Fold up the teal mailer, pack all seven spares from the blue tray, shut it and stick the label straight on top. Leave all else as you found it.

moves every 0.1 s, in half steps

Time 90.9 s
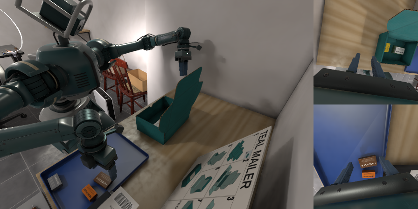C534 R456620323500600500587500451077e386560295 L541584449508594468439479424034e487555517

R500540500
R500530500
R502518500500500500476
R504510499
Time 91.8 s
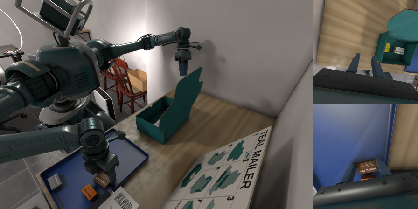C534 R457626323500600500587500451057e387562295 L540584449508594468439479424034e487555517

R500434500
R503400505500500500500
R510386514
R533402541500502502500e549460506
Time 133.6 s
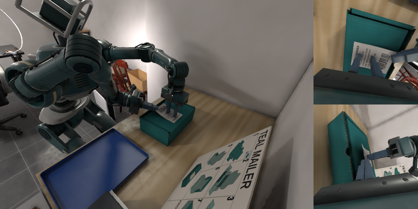C534 R502604394596526491524405481000e451529353 L520606388496600503422495562028e489554452

L500512500
hold
hold
R500494500500500500514
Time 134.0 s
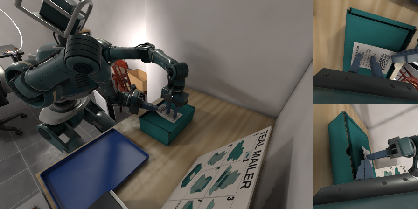C534 R502604394596527491525405481000e451529353 L520607388496600503422495562028e489554452

R498492500500500498509 L500508500500500498500
R482494502 L500510502497500495500
R464500503 L500510502494500491500
R454502505 L502510501491500490500
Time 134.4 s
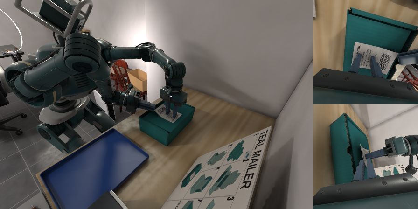C534 R498602394596526491524405481008e450529353 L520607387500600500422500562027e490554455

R459502500500502502500 L503508503491500490500
R469496475500514502500e499498502 L499496504
R481488447500528500500 L494484510
R486484434500534500500 L485480514
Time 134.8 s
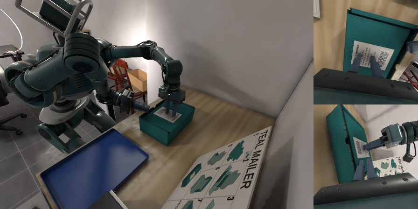C534 R492601387594526479522405478008e450528353 L519605389504600497422505562028e491553460

R483484432500536500500 L474488521
R484484434500536500500 L471496524
R481484433500536500500 L473500523500500500500
R469482425500542500500e487484491 L483510515
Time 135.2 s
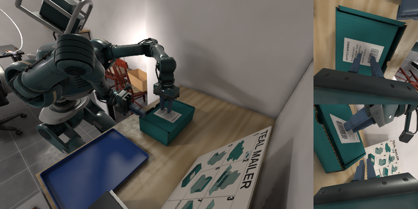C534 R488597373585527455515405473008e448528347 L513605393504600497422505562028e493551466

R458480422500546500500e484472504 L493520506
R459482434500540498500e484470510 L499524502
R470486452500530498500e486474512 L498518500
R484492475500516500500e490480511
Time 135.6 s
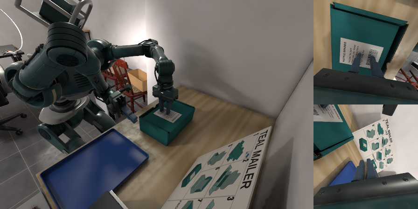C534 R480594360571526435507405470008e445522348 L513608393504600497422506562027e493552468

Re497494505 L500512500
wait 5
R502502500
hold
hold
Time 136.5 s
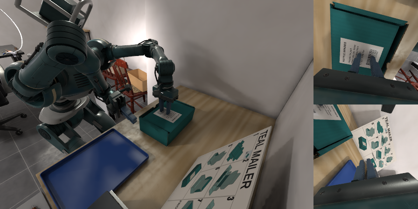C534 R480594360571526434507405470008e444521348 L513608393504600497422505562028e493552467

R502500500500502500500
hold
R500500500500500500540 L500498500
R500502500500500500540 L500472500
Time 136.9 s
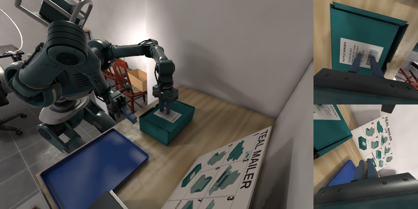C534 R480594360570526434507405470015e445522349 L513608394504600497422505562028e493552467

R500500500500500500536 L505442513
L511424536
L521430561500500500522
L527446576
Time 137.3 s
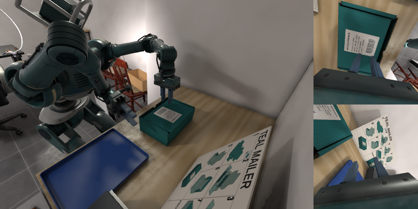C534 R480594360570526434507405470050e445522349 L515594400504600497422505562030e493546474

L529460582
L530466581e495482569
L527470574
L525470566
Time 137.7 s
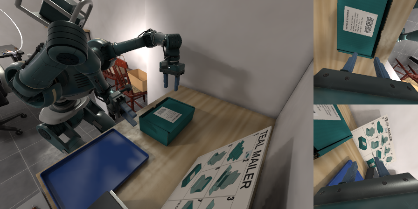C534 R480594360570526434507405470051e445522349 L521586417504600497422505562050e492543488

L521474561
L519478553
L514484538
L506492517
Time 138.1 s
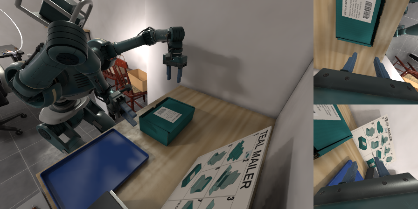C534 R480594360570526434507405470051e445522349 L525582428504600497422505562050e491542496

L501498504
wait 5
R498500500
hold
hold
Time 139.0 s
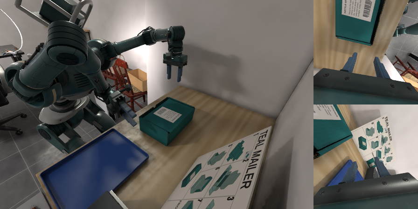C534 R480594360570526434507405470051e445522349 L525581429504600497422505562050e491542496

hold
hold
hold
hold
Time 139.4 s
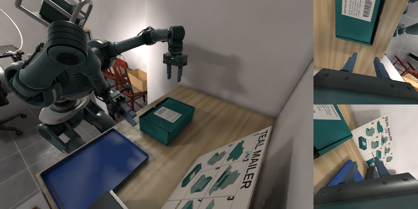C534 R480594360570526434507405470051e445522349 L525581429504600497422505562050e491542496

hold
hold
hold
hold
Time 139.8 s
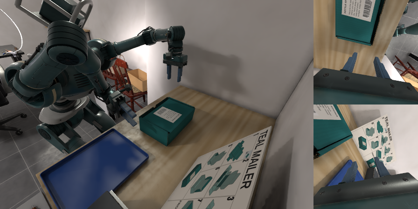C534 R480594360570526434507405470051e445522349 L525581429504600497422505562050e491542496

done
